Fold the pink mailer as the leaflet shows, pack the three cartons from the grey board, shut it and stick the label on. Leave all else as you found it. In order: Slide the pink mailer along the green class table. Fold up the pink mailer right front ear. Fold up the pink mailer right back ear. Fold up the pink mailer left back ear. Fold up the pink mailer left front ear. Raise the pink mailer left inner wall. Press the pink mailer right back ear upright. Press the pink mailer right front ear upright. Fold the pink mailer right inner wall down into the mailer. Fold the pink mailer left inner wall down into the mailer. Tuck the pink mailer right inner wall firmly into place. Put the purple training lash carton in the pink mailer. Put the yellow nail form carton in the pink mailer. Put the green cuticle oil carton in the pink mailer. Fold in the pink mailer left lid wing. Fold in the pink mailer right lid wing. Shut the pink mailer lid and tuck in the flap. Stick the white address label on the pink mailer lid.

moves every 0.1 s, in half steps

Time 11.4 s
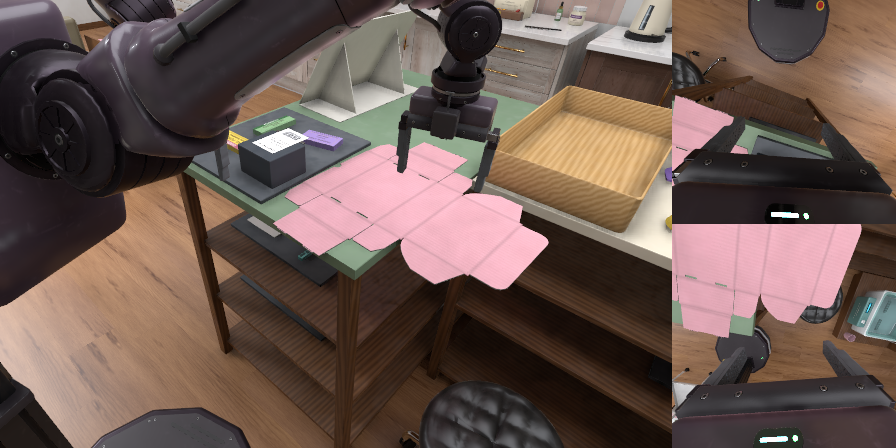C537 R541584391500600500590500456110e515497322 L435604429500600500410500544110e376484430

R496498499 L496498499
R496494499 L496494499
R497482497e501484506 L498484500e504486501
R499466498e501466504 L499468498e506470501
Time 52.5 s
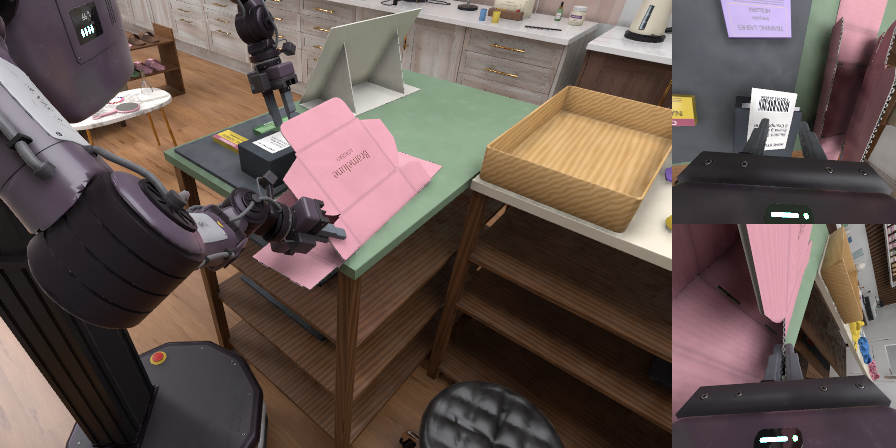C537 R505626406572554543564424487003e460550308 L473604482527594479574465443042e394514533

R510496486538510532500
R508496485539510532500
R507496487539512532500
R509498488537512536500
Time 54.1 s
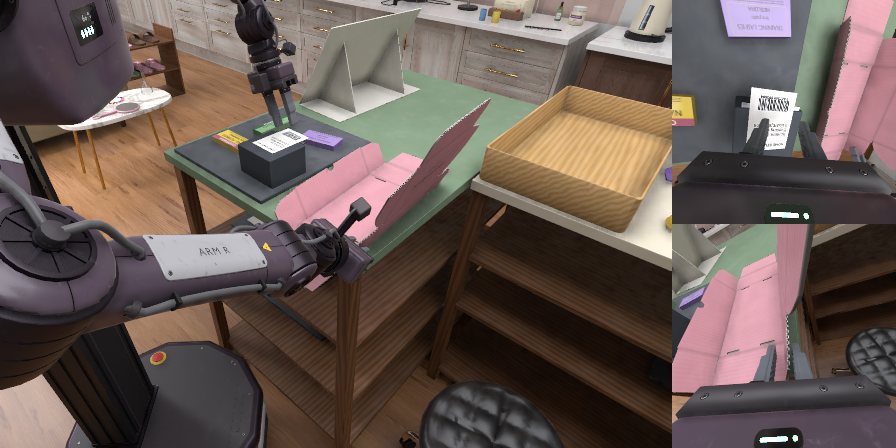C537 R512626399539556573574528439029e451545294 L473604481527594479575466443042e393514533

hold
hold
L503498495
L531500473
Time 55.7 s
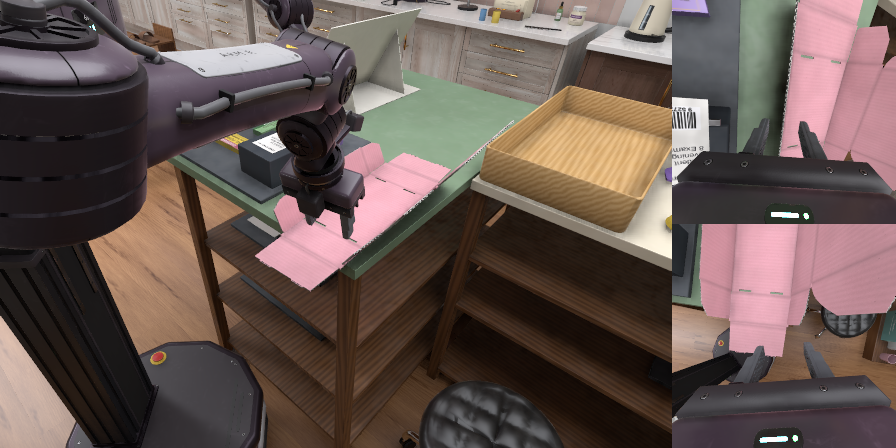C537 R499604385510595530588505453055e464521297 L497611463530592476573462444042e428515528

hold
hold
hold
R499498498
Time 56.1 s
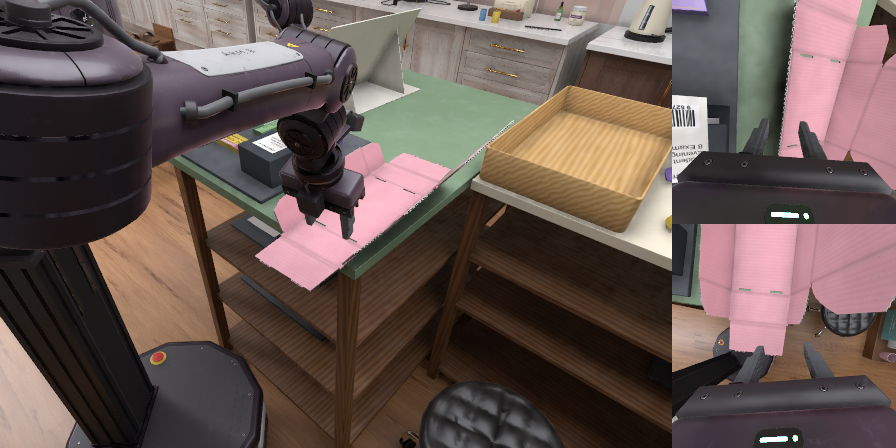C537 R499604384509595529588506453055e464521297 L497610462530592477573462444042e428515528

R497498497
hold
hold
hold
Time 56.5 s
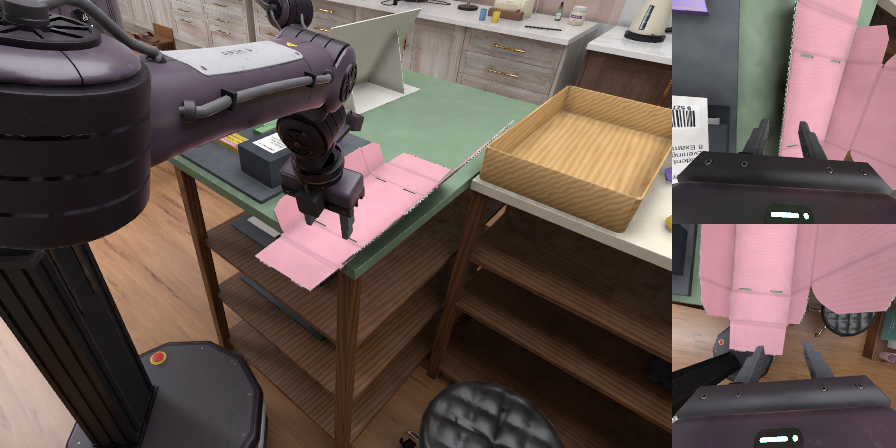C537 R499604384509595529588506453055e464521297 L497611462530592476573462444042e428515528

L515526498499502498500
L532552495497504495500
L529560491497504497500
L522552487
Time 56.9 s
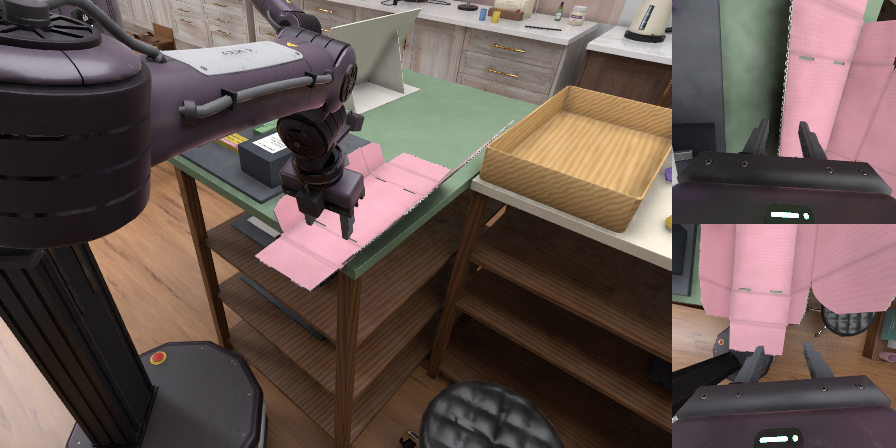C537 R499604384509595529588506453055e464521297 L503621461531591474571460443042e434519525

L509532490
hold
hold
L496496499500500498460
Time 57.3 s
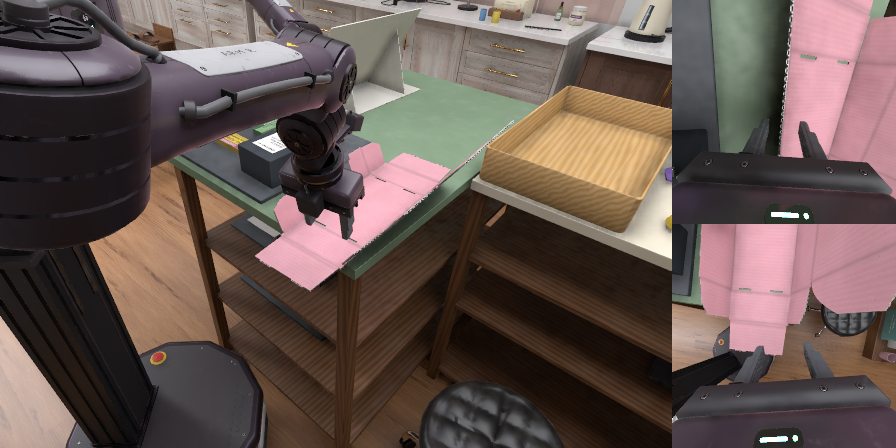C537 R499603384510595529588506453055e464521297 L504624460532591474571459443042e436521524

L498498500500500500460
L500500500500500500460
hold
hold
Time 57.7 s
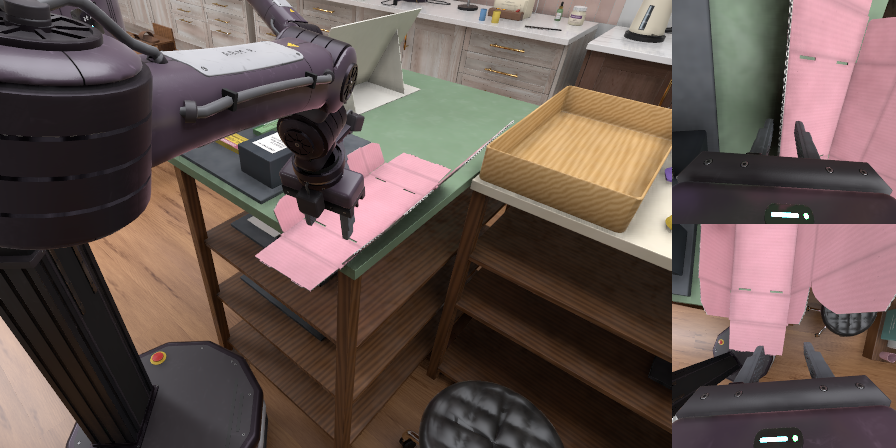C537 R499604384509595529588506453055e464521297 L504624460532591474571459443023e436521524

L496498499500500500470
hold
hold
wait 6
L497498497
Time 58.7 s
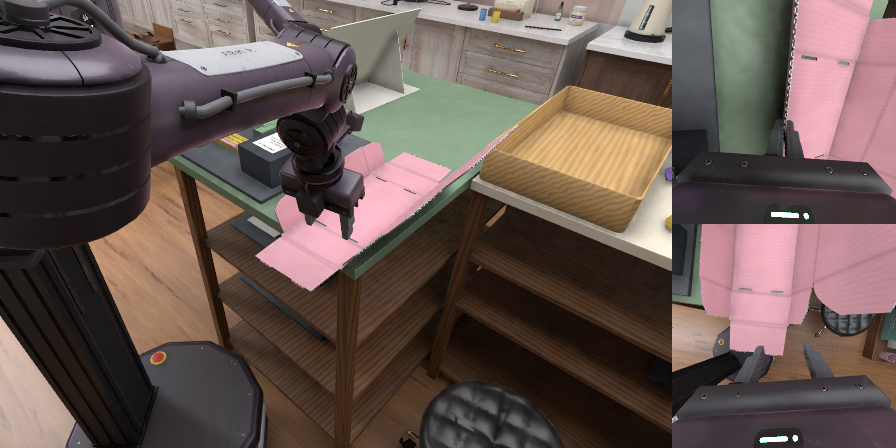C537 R499604384509595529588506453055e464521297 L504624460532591474571459443003e436521524

hold
hold
hold
L480498474500492500500
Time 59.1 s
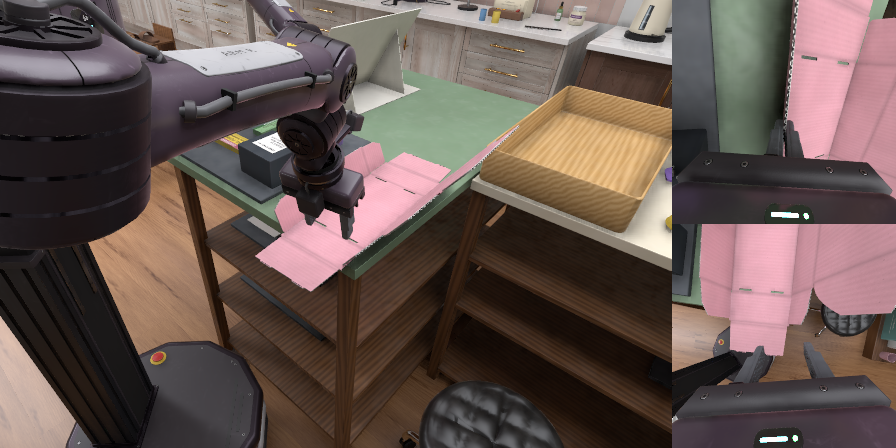C537 R499604384509595529588506453055e464521297 L504624460532591474572459444003e436521524

L463498450500484500500
L458498438500482500500
L459498439500482500500
L459498439500482500500e535512476
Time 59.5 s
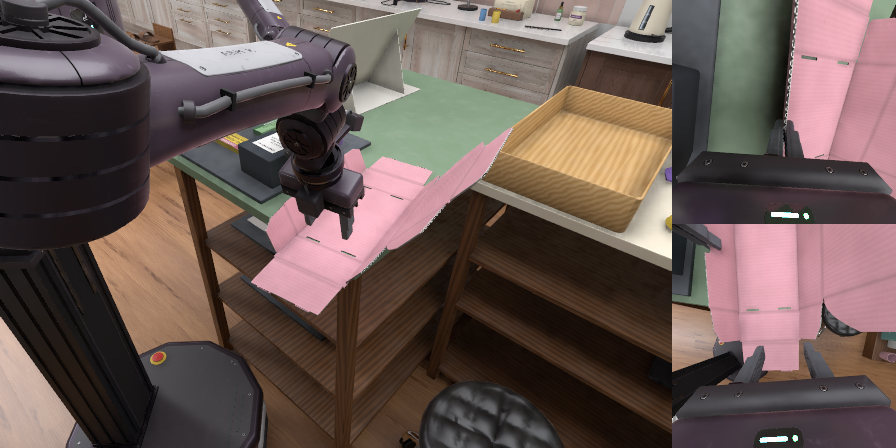C537 R499604384509595529588506453055e464521297 L495624446536591479579459455003e439524522

L461498441500482500500
L461498441500482500500
L464498444500482500527
L478498464
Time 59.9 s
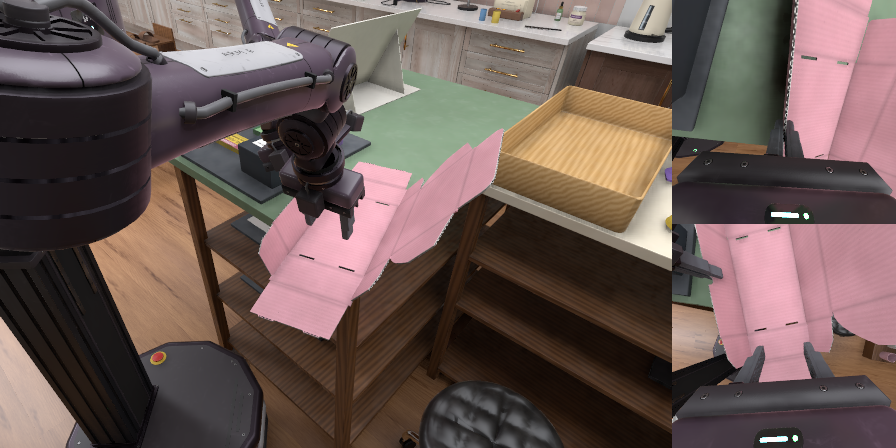C537 R499604384509595529588506453055e464521297 L487624434538591485585459467003e447528515

L491500487
hold
hold
L498498501500500500500
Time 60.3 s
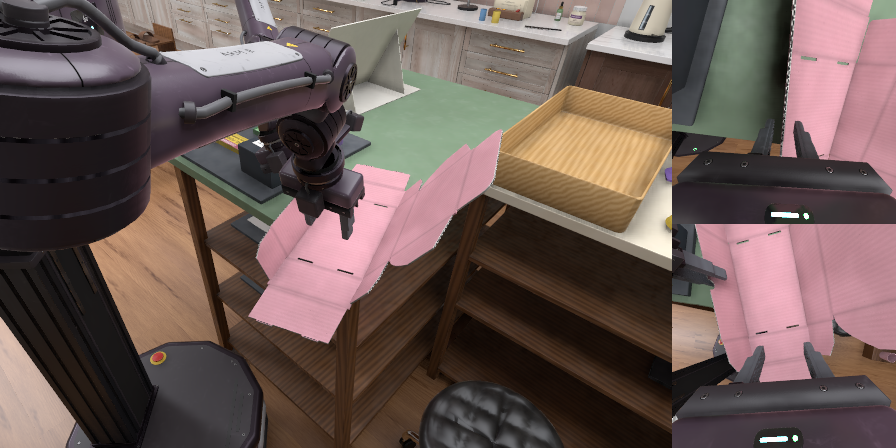C537 R499604384509595529588506453055e464521297 L487624434538591484585459466030e448529514

hold
hold
R499502506500498498500 L498492501
R506514543499494496500 L484458508
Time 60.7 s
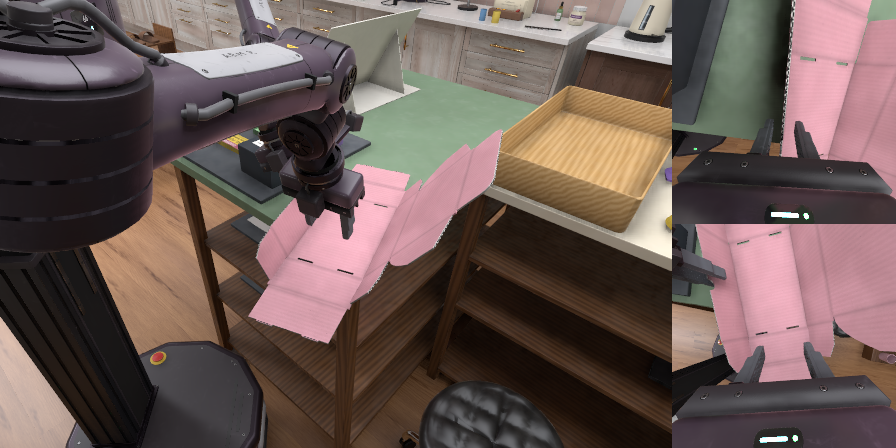C537 R499604385510595529589505454055e464521297 L486622434538591485585459466030e448529514

R514528584497488495500 L474426520500498502493
R518540603498486493500 L503440546492492515500
R517550599498488493500e547524596 L539468569483488527486e459458533
R514572578494492499500 L556482575480486532500e467468525
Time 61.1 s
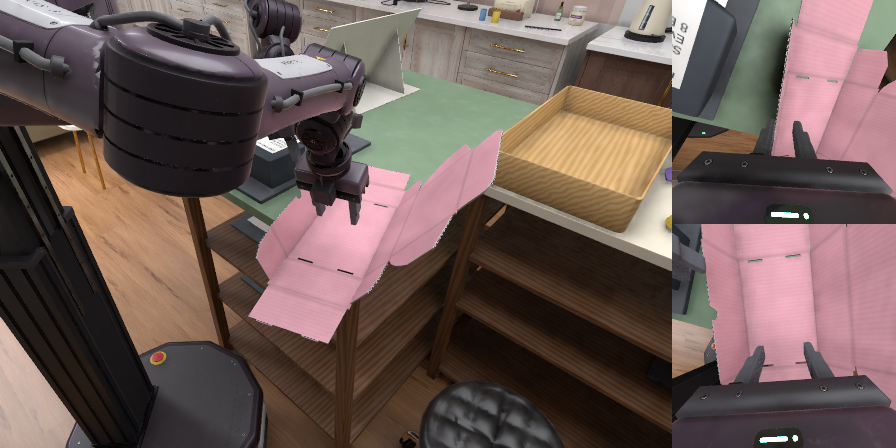C537 R503615407511595528593501463055e475526316 L490611445527594479592468475017e440521522

R511586554494498501500 L560486574480484532484
R505584532496500501500 L560488572482484531500
R502568515496500499500 L561488569482484531493
R501544504498500500500 L563490563482484533500
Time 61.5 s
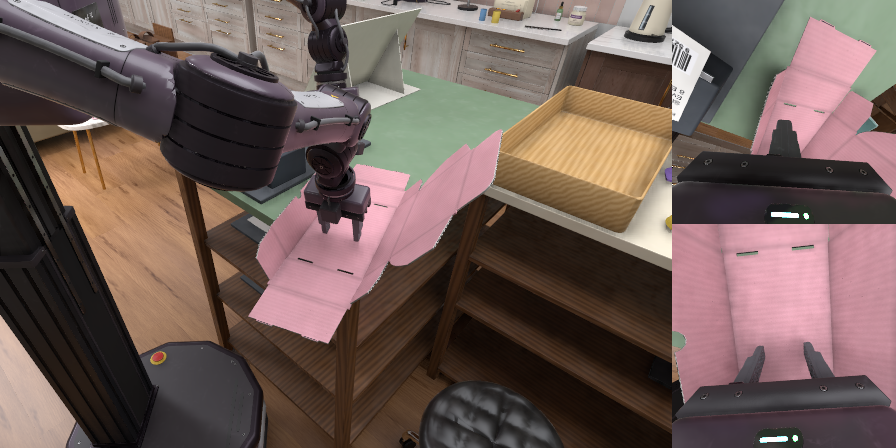C537 R505632414510597524593500463055e478535330 L504609462507594467599489490000e439518523

R498524500 L571492554483486529500
R499514498 L587496534488502507500
R497514497 L598504512495518486500e567500444
L602512494499524477500e567502436
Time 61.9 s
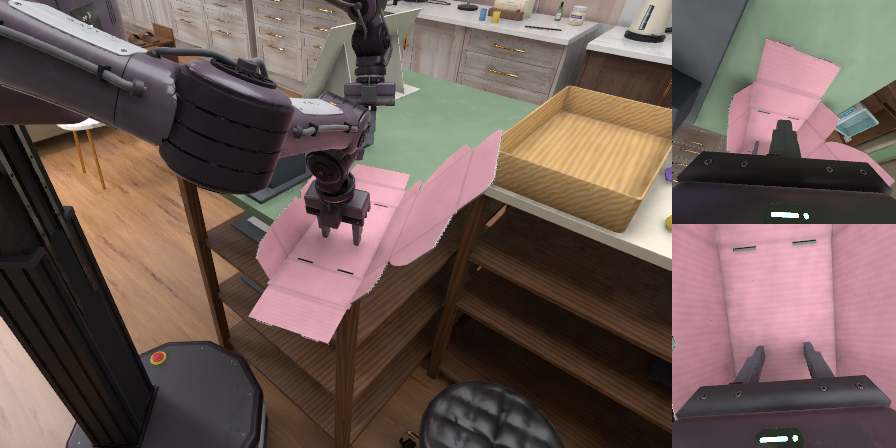C537 R505633414510597524593500463055e477536332 L524609468503591459599491486000e451518514

L605516484500524475500e565510427
L601524475500518484500e571520402
L593530465502508492500e576522376
L577528463e562522373
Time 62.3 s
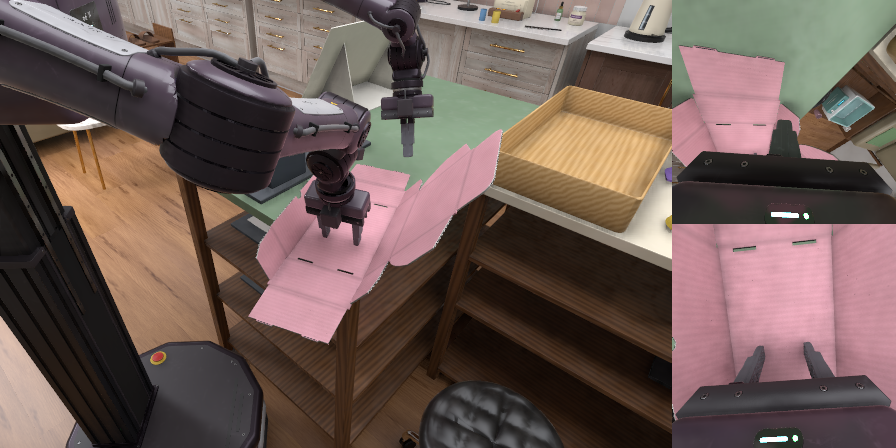C537 R505633414510597524593500463055e477536332 L545615462507591458595482476000e467521493

L563522468e543532375
L556520475e526552377
L536508480501500496500e511546414
hold
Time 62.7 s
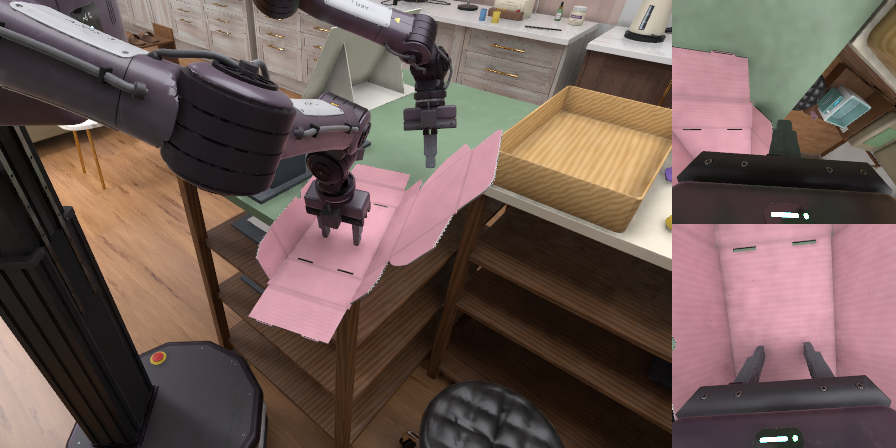C537 R505633414510596524593500463055e477536332 L556617457508591458595481476000e473529470

hold
hold
hold
hold
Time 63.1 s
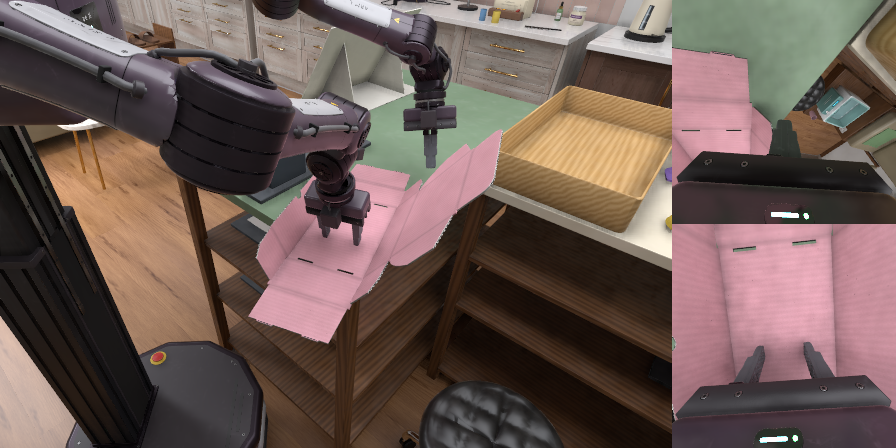C537 R505633414510597524593500463055e477536332 L556618458508591459595480476000e473529470

L492500498
hold
hold
L489528469
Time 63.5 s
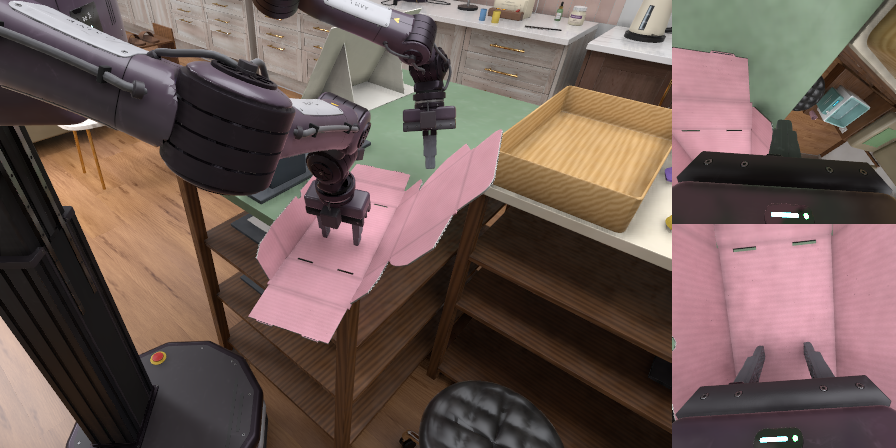C537 R505633414510597524593500463055e477536332 L555618457509591459595480476000e473529470

L481556442
L463548458501500502500e497508514
L446518493501500502500e493478570
L429502505501502506500e484472589
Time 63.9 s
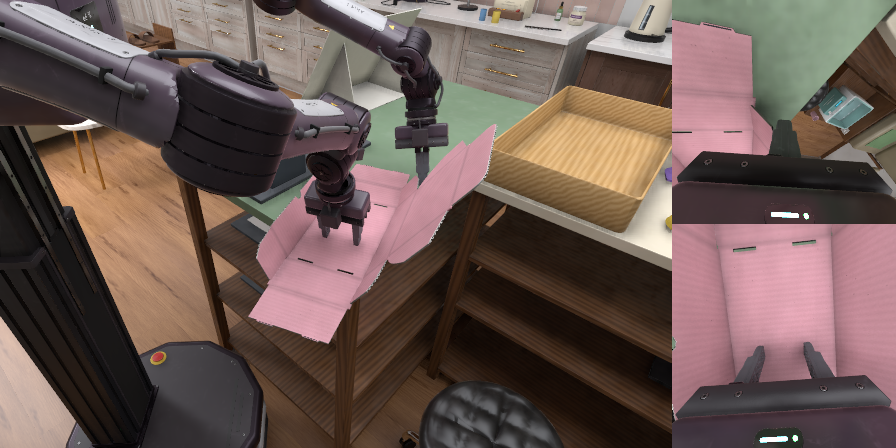C537 R505633414510596525593500464055e477536332 L548625451508591460595481476000e472529476

R499514498 L417500502500504510500
L428488491501502506500
L436488476501502506500
L443492463500502502500
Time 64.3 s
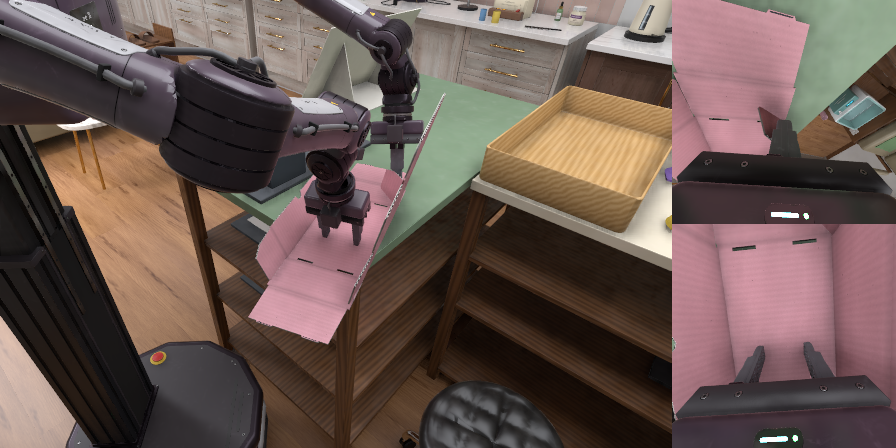C537 R505633414510597524593500463055e477536332 L535622450505591460596485476000e466524493

L445500447
L456506436503504497500
L471508435504502493500
L490510440502500492500
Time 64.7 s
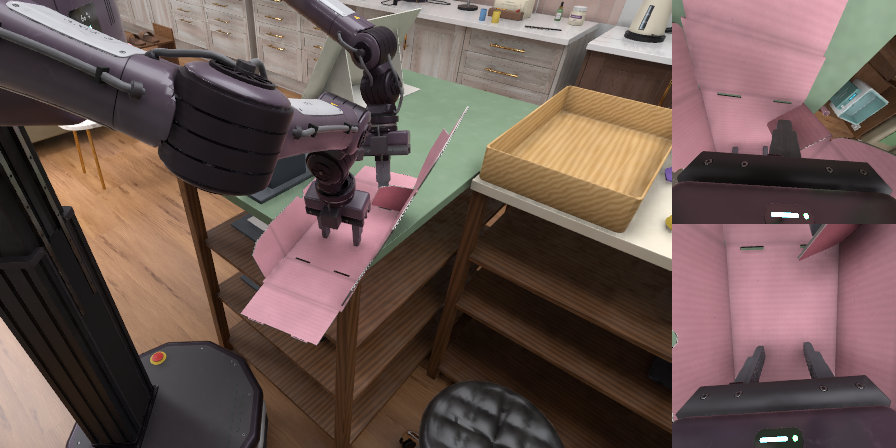C537 R505633413510597524593500463055e477536332 L527624437508591460595481476000e463525498

L501514453501500494500
L503502503500500500500
L503484563500500508500
L507480596502494515500
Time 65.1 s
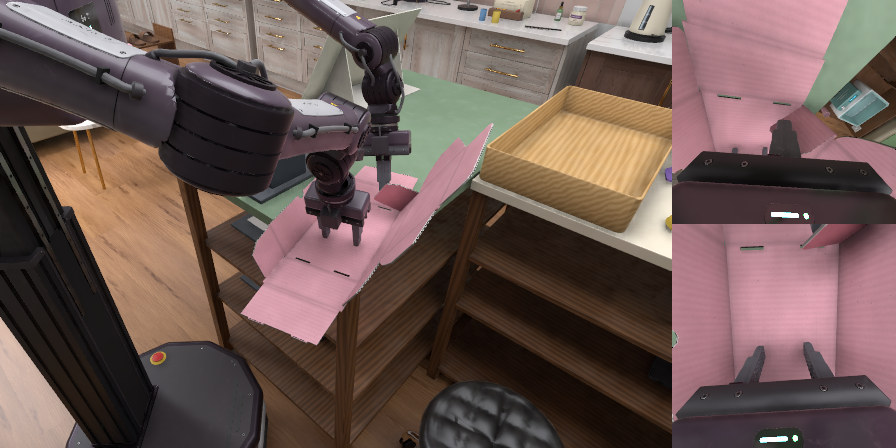C537 R505633413510597524593500463055e477536332 L528623442506592461596484476000e463525498

L508482603505482522500e507478498
L488476600512464534500
L462466596517452539500
L437472588511458530500
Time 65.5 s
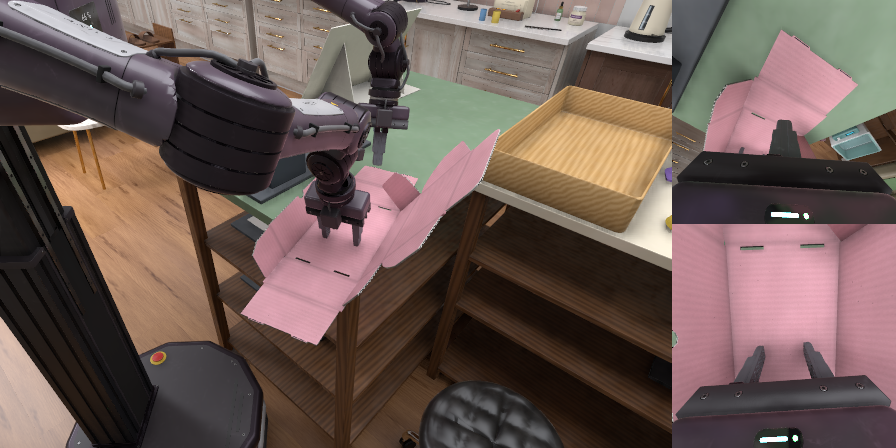C537 R505633413509597524593500463055e477536332 L524617463493595468600509504000e463520500

L421484578502472515500
L412494567495486503500
L408500556491496494500
L408510537490498491500
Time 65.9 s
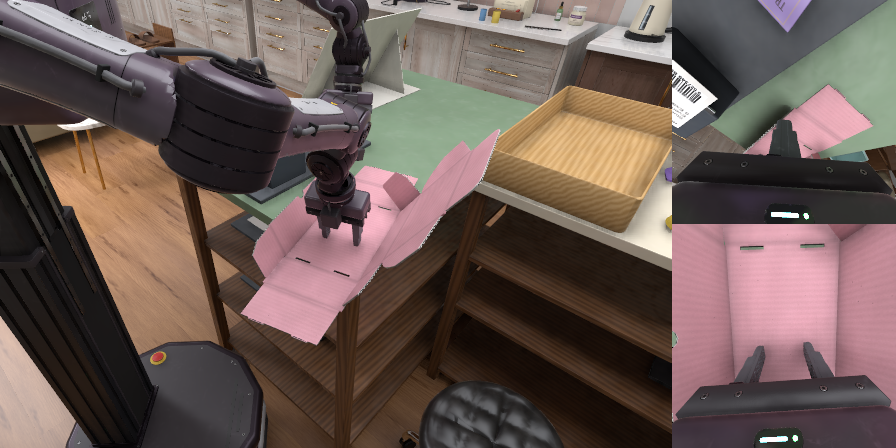C537 R505633413509597524593500463055e477536332 L504616477496593464599509513000e445519519

L414524516491500494500e423500547
L439542481495500497500
L470552454
L509538455499500504500
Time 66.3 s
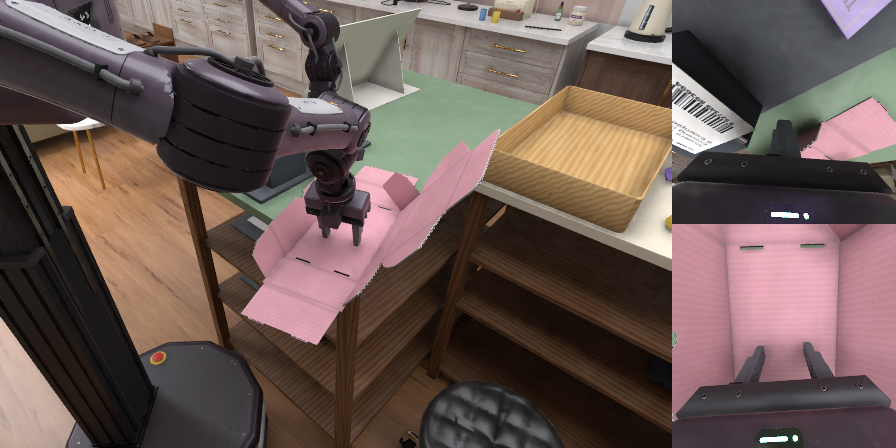C537 R505633413509597524593500463055e477536332 L493626472498592461599508513000e435521525

L545512468501502506500
L557498471502502509500
L551492467502502511500
L545488458502502511500
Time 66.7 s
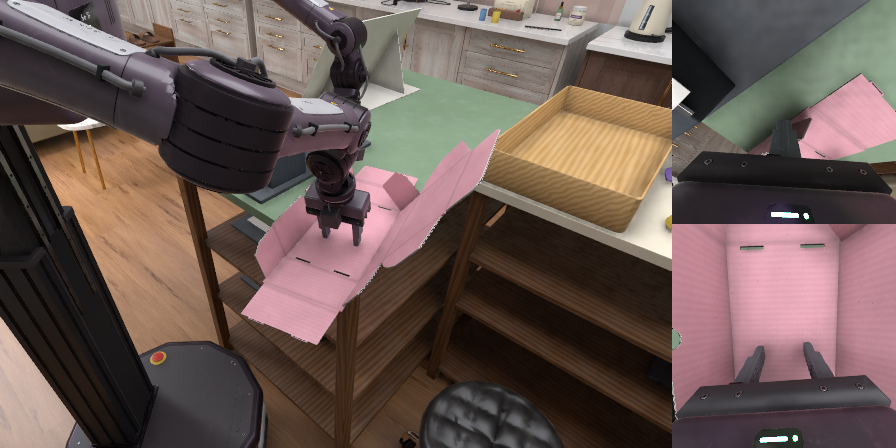C537 R505633413509597524593500463055e477536332 L505625466491592461598515512000e448524516

L537488449502502511500
L522494437500502510500
L508500432500502510500
L489502434498504510500
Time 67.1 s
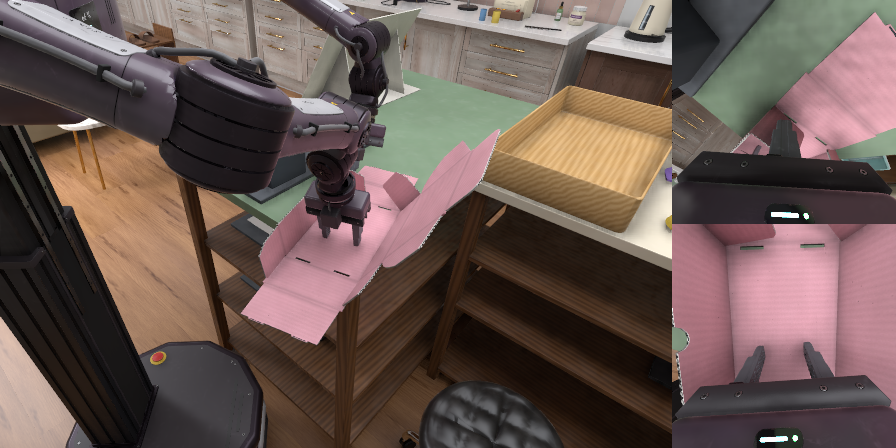C537 R505633413509597524593500463055e477536332 L509624453483591462597523510000e458525505

L474504438496502509500e521506474
L459508447496502509500
L458510463498502510500
L494500501500500502500
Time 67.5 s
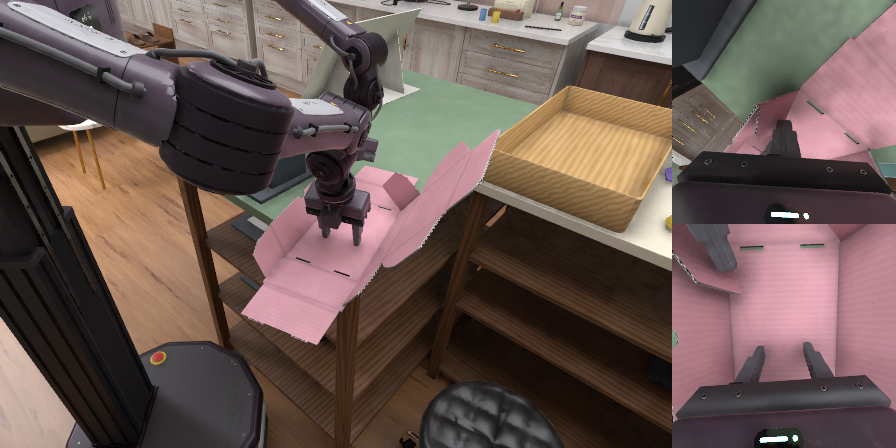C537 R505633413509597524593500463055e477536332 L502626443476588460595529508000e461527501

L538490540502498492510
L550492572507492489506
L545498585510482492517
L548504582519458498500
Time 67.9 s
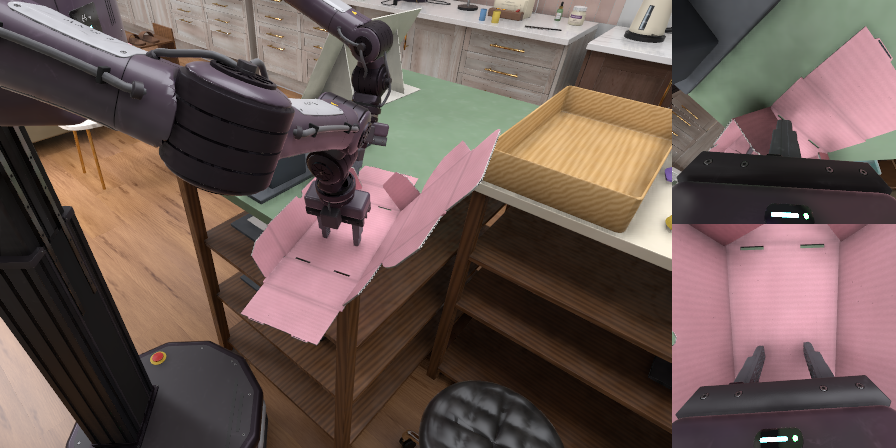C537 R505633413509597524593500463055e477536332 L513625459486592464595523521000e459525504

L553508571528436503531
L554510565533426506500
L556510565533424506524
L554510565533424506500
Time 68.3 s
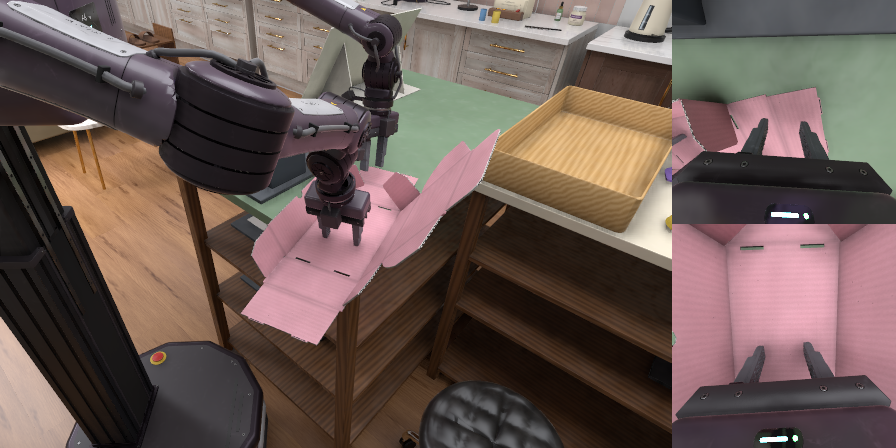C537 R505633413509597524593500463055e477536332 L525627474497598483567515573045e461526501

L549508561529430507500
L528504538517456504500
L507500512508486500500
hold
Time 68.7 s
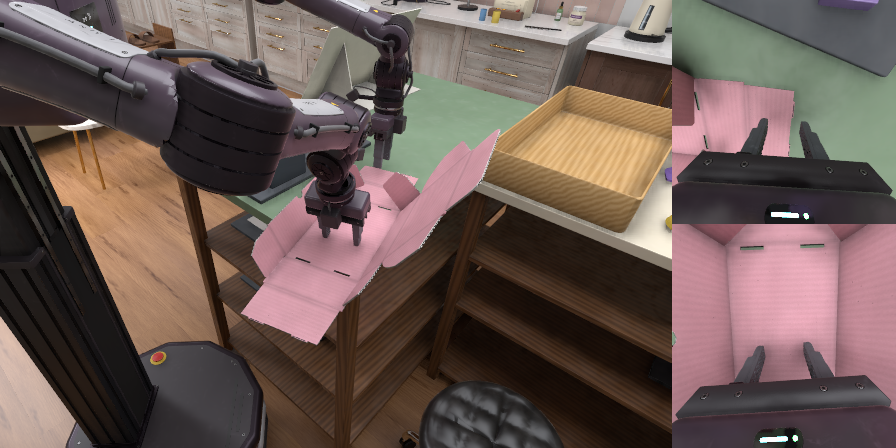C537 R505633413509597524593500463055e477536332 L530628481497600494544507589045e465528494

hold
hold
L499500498
L500500498
L502502499
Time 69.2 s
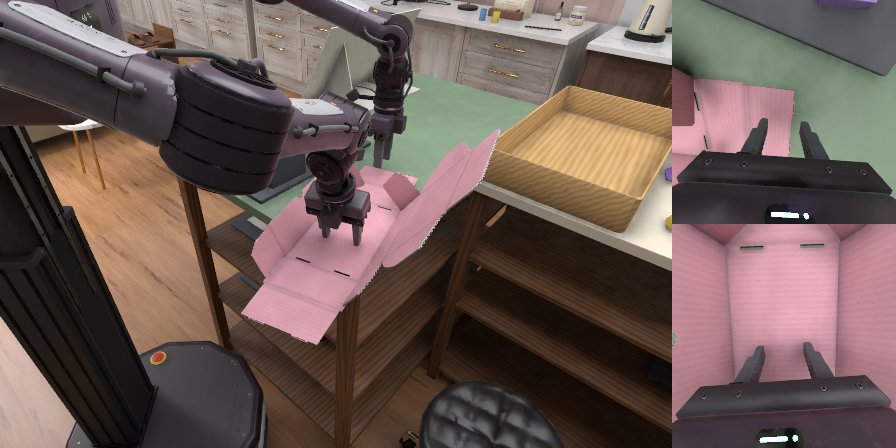C537 R505633413509597524593500463055e477536332 L531628481498600494545507589045e465528494

hold
hold
hold
L512516486500506500500
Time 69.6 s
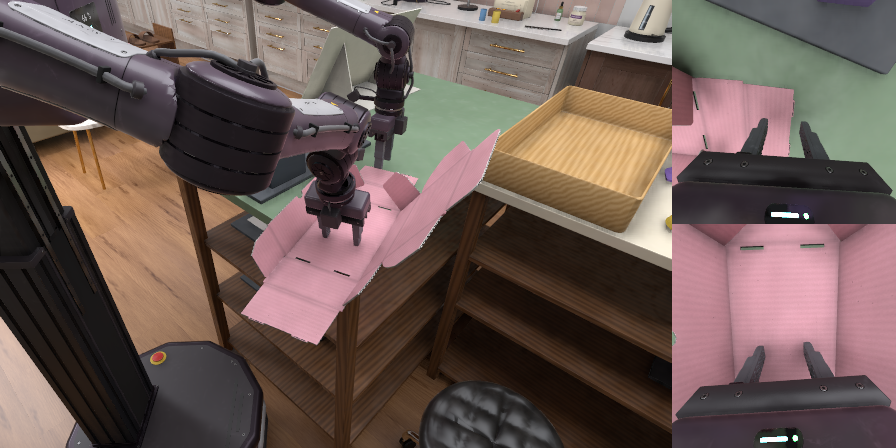C537 R505633413509597524593500463055e477536332 L531628481498600494545507589045e465528493

L523532475500514500500
L516530475
L503518488
L492508492
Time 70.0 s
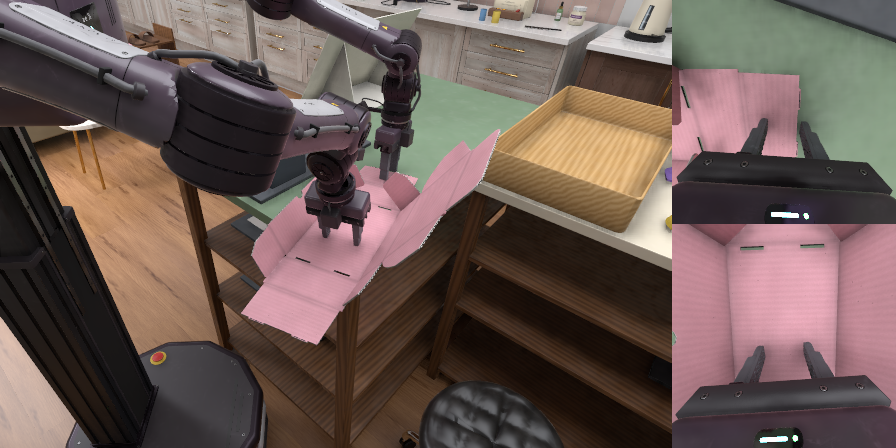C537 R505633413510597524593500463055e477536332 L535634477497600494550507586045e469533482

L489500487
L488496489496500499500
L492486490491498496500
L491472485476490488500e471484575
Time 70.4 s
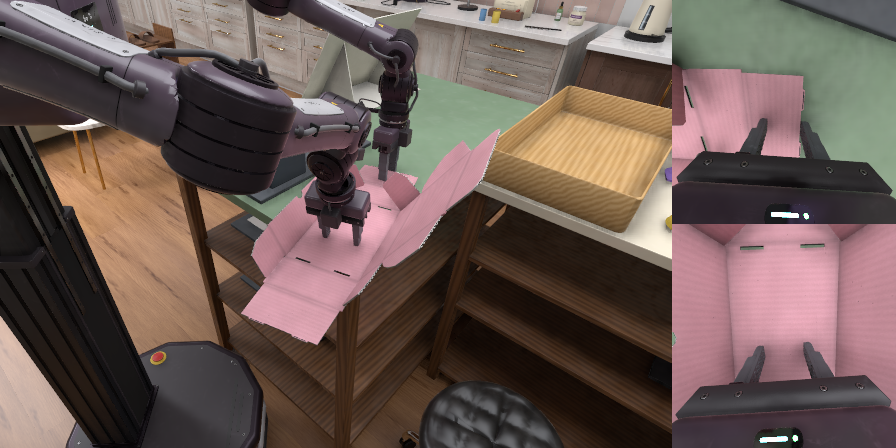C537 R505633413509597524593500463055e477536332 L534633476499600492550507587047e467532488

L489458479462482487500
L485448470463478499500
L482450456473480516500
L476462445493496519500
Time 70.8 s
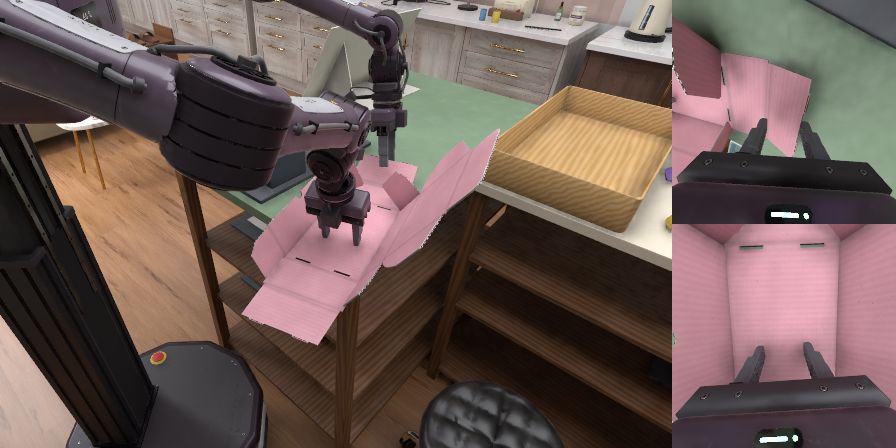C537 R505633413509597523593500464055e477536332 L532623472505596471536526590046e460528501

L474478440513510514460
L472496446527514509460
L476510455532514506460
L491512479522508503500
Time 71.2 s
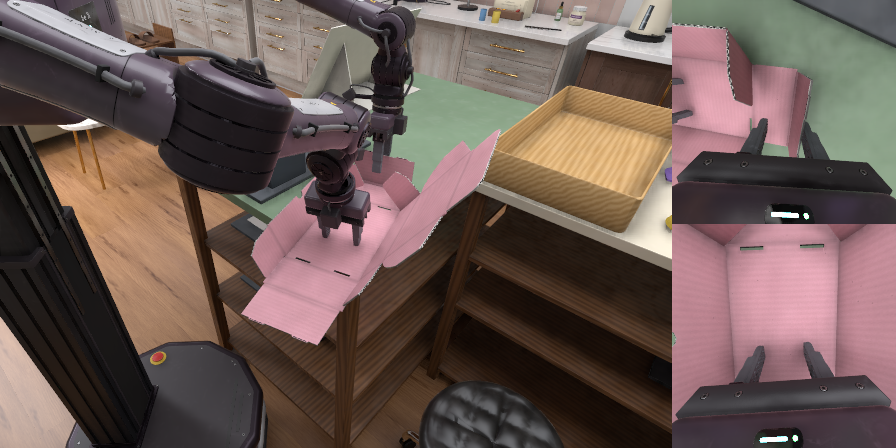C537 R505633413510597524593500463055e477536332 L527621461496599488542513590046e465526494

L503508505508502500500
L508504518500500498462
L508504518500502498500
L503502511
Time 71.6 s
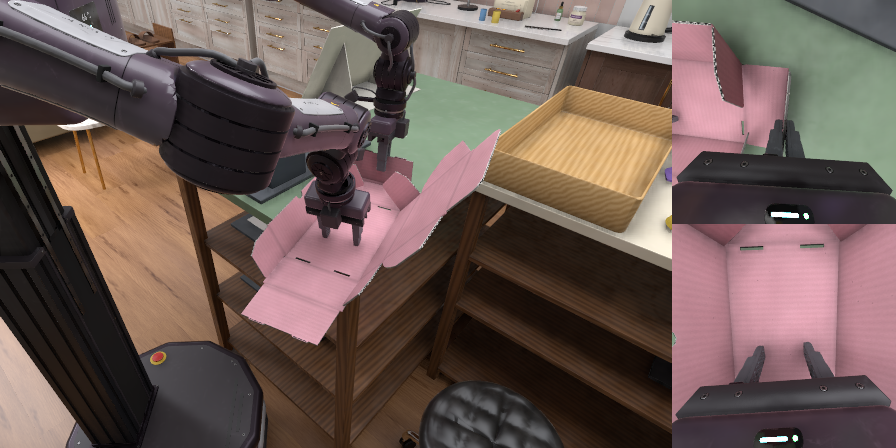C537 R505633413509597524593500463055e477536332 L529623465497600492543509590003e466526492

hold
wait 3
L498500501
hold
hold
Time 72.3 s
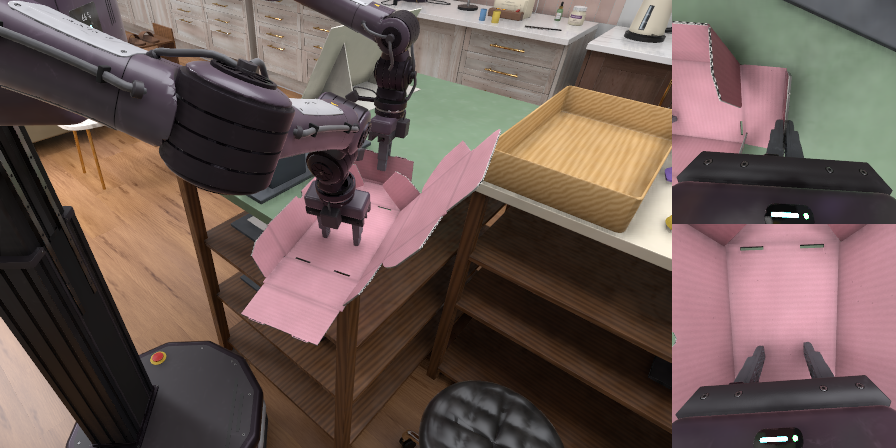C537 R505633414509597524593500463055e477536332 L529623465496600492543509590002e466526492

L495476495504500499500
L491452487507500498500e502468509
L487446478e505454505
L484450473502500500500e506456499
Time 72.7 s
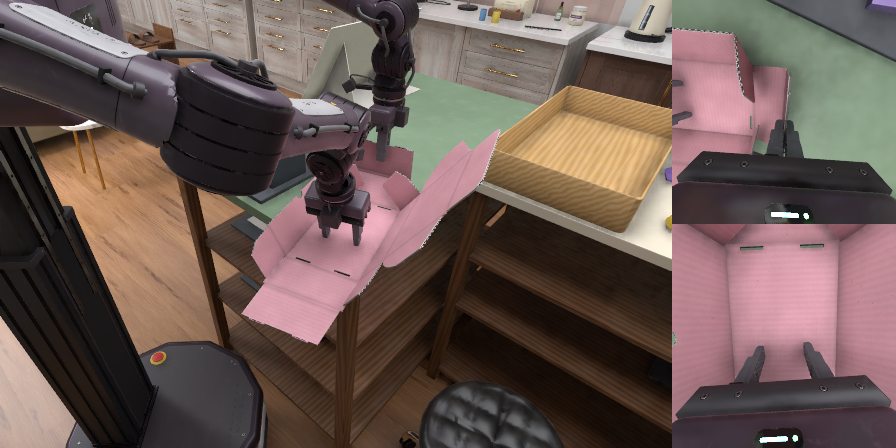C537 R505633414509597524593500464055e477536332 L527614461498600495543506590002e466520495

L480456464e503462497
L477462459e504464493
L476472455e509476490
L475478451e510480486
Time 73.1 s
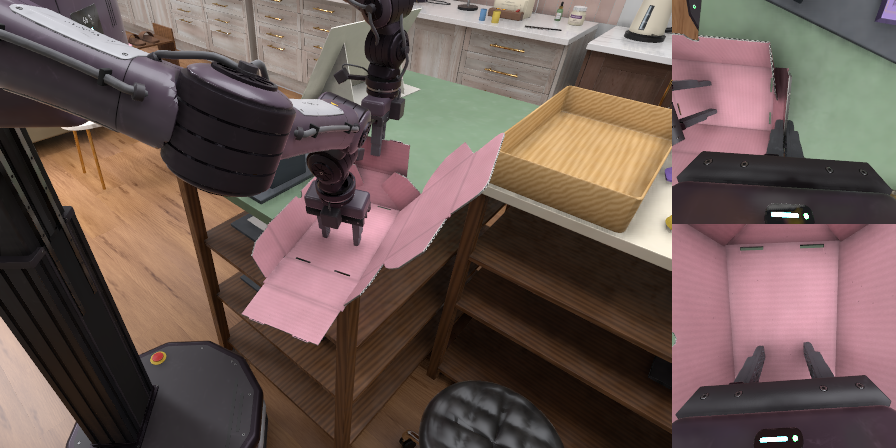C537 R505633414509597524593500464055e477537332 L523607452498600496542505591002e467513495

L472484446e511478482
L476492453e511486482
L494498492
R497508497500502500495 L513502532
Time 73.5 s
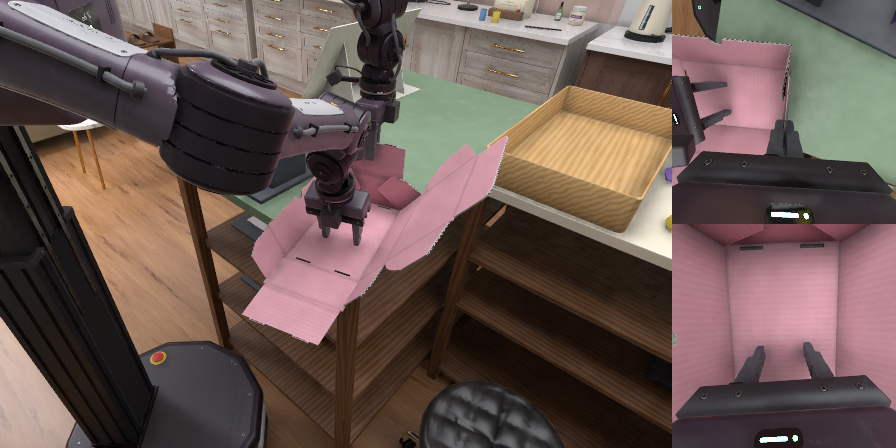C537 R505633414510597524593500464055e477536332 L521606447498600496543505590002e468509493

R494478490502510500500 L523506551
R491440479504518501470 L524508553495500503500
R486420466508520500500e491466434 L520510546486500505500
R479424452513520499460e481468419 L511512540482498508500
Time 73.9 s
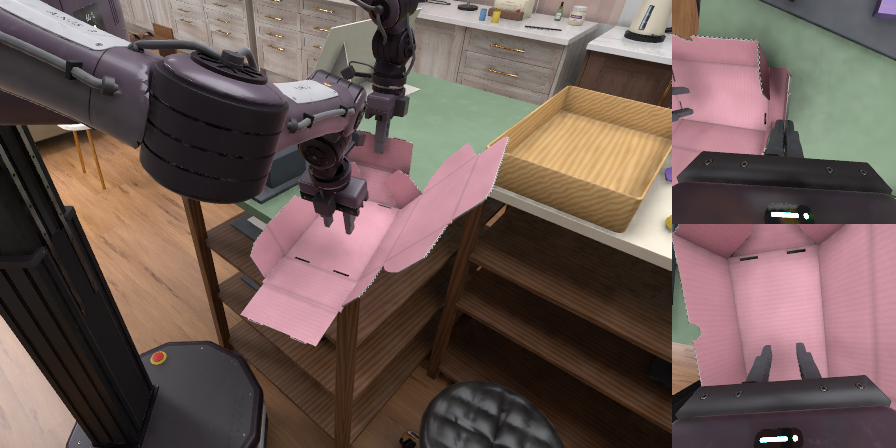C537 R503621408513595527588502452027e476532323 L526608458494599488543514589002e466511495

R480428446516520500465e469474410 L494508540486486505500
R485430443514514501535 L477502542496476501500
R500434442501486502500 L469500542500472498500
R511444445491462504500 L467500541500472500500
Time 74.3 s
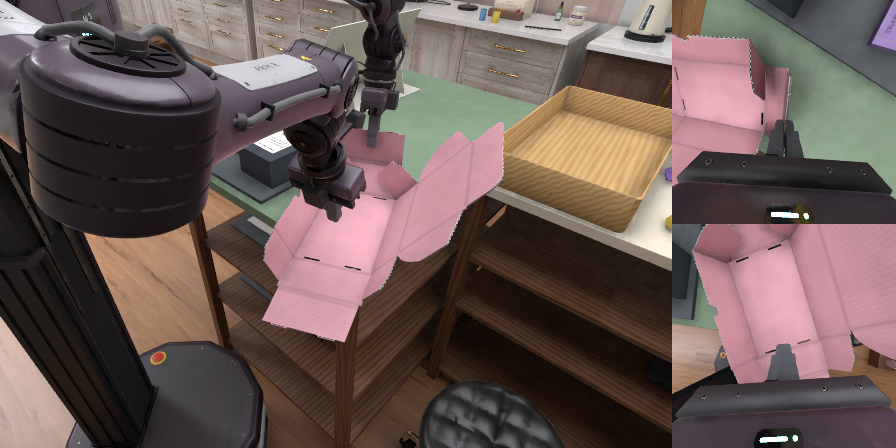C537 R502606396511594532589505454000e470525306 L521609467495598483527518595002e461513504

R512466466491470504500 L470500540500470500500
R505490487495488503500 L470500540502470499500
L472500538502468499500
L472498540504468499527
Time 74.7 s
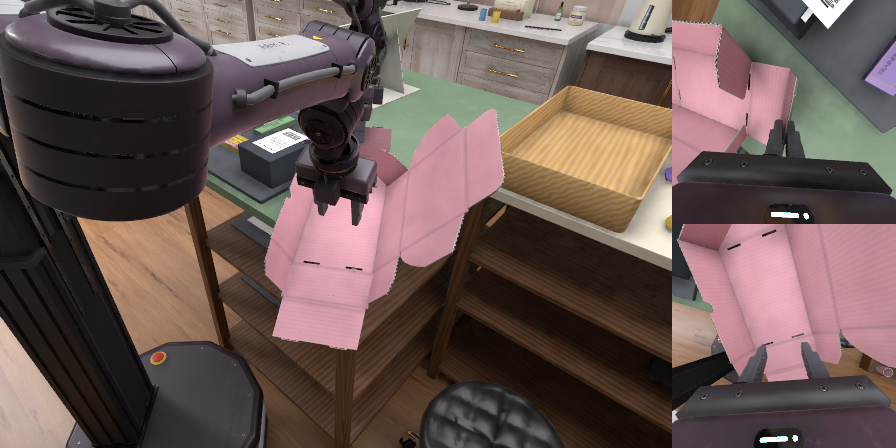C537 R503604392507595531592506462055e470522305 L514609472497598479508521597006e452515513

L483498537509476498500
R497498505 L495498530
hold
hold
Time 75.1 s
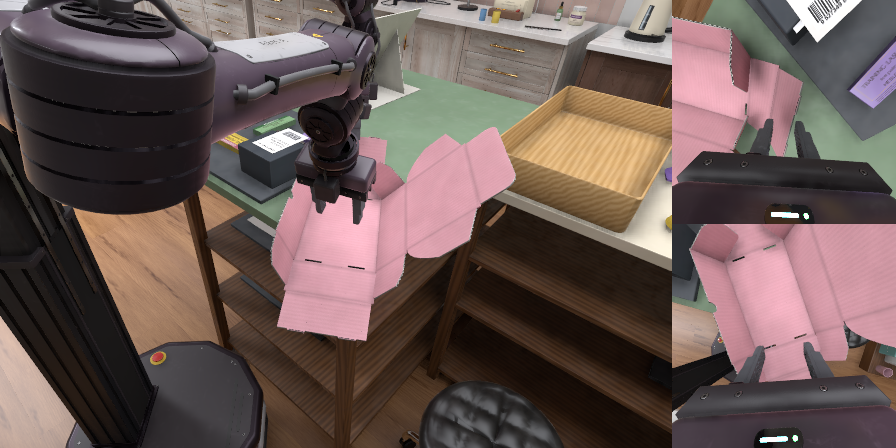C537 R503603393507595530593505462055e470521305 L513609477500598482500518598030e448514516

hold
L497492497500500500500
L496458516486502499500e484482515
L497430528474510498506
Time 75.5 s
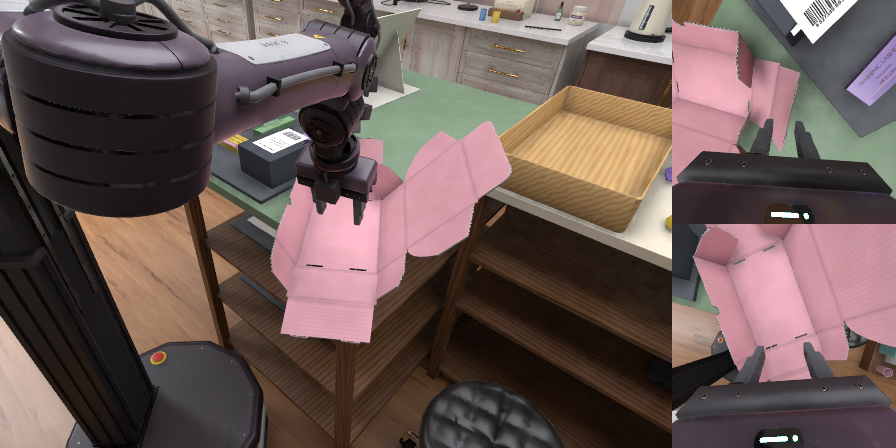C537 R503603393507595530592506462055e470521305 L513603479500597475502525597030e446513518

L498448501480544489500
L497482460495578478512
L500500432502592474500
R506502491504500501478 L501502422503594472509e535484474
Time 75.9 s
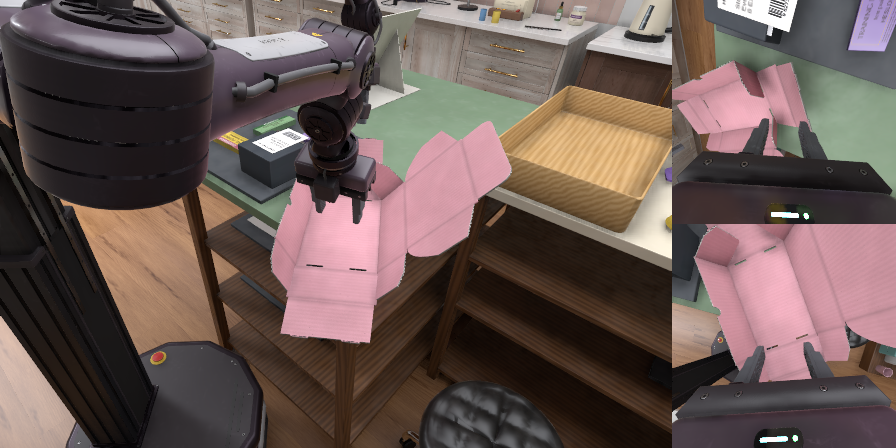C537 R503603393507595531592506462055e470521305 L513599471499596471559524577048e447510518

R530512477519504507500 L497504421503594472500
R554522464536508511460 L496504425503592472506
R566526457545508511460 L495510429503592472500
R571524454545508511460 L498520434502588474500
